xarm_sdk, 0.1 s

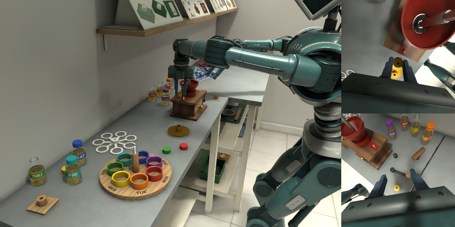R 507 -292 135, 46 46 -76, 71 -71 0, 63. L 563 43 134, 0 0 -100, -97 -24 0, 25. Base. Camera 167 1106 547, 35 -84 -42, -92 -39 1
right.set_servo_cartesian([507.1, -292.0, 134.7, -180.0, -40.6, 45.0])
right.set_gripper_position(487)
left.set_servo_cartesian([563.0, 42.7, 134.4, -179.9, 0.0, -76.2])
left.set_gripper_position(197)
base.move(0.0, 0.0, 0.0)

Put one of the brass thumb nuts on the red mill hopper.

right.set_servo_cartesian([507.4, -292.0, 134.9, -180.0, -40.6, 45.0])
left.set_servo_cartesian([557.0, 19.4, 137.4, -180.1, -0.5, -74.7])
left.set_gripper_position(2)
base.move(0.1, 0.1, 0.0)
